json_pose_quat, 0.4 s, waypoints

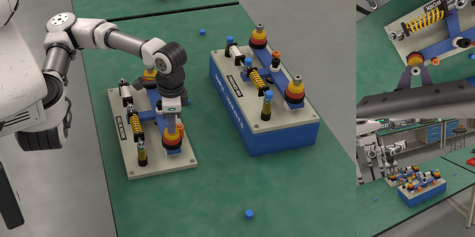R 575 -6 925, 0 0 -100, 44 90 0, 22. Base. Camera 118 -864 1837, 36 65 -67, 87 -49 -1
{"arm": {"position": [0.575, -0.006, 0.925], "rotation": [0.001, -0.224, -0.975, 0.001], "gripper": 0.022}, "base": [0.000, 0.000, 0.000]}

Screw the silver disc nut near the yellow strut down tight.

{"arm": {"position": [0.575, -0.005, 0.925], "rotation": [0.001, -0.191, -0.982, 0.001], "gripper": 0.037}}
